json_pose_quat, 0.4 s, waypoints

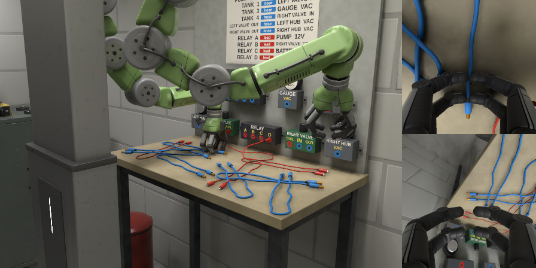R 406 -417 178, 33 24 -91, -58 82 0, 13, tips 18 -15 130, 18 14 130, -18 15 130, -18 -14 130. L 536 125 -4, 1 0 -100, 100 10 1, 0, tips 18 7 129, 18 -8 130, -18 -9 129, -18 8 129. Base. Camera -512 -889 395, 68 70 -21, 72 -69 0
{"right": {"position": [0.406, -0.417, 0.178], "rotation": [0.199, -0.297, 0.932, 0.064], "gripper": 0.013, "thumb": [0.018, -0.015, 0.130], "index": [0.018, 0.014, 0.130], "middle": [-0.018, 0.015, 0.130], "ring": [-0.018, -0.014, 0.130]}, "left": {"position": [0.536, 0.125, -0.004], "rotation": [0.001, 0.671, 0.741, 0.003], "gripper": 0.000, "thumb": [0.018, 0.007, 0.129], "index": [0.018, -0.008, 0.130], "middle": [-0.018, -0.009, 0.129], "ring": [-0.018, 0.008, 0.129]}, "base": [0.000, 0.000, 0.000]}

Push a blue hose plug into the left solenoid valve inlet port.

{"right": {"position": [0.407, -0.417, 0.178], "gripper": 0.014, "index": [0.018, 0.015, 0.130], "middle": [-0.018, 0.014, 0.131], "ring": [-0.018, -0.015, 0.130]}, "left": {"position": [0.537, 0.137, 0.050], "rotation": [-0.008, 0.643, 0.766, -0.010], "thumb": [0.018, -0.005, 0.121], "index": [0.018, 0.012, 0.117], "middle": [-0.018, 0.009, 0.118], "ring": [-0.018, -0.009, 0.117]}}
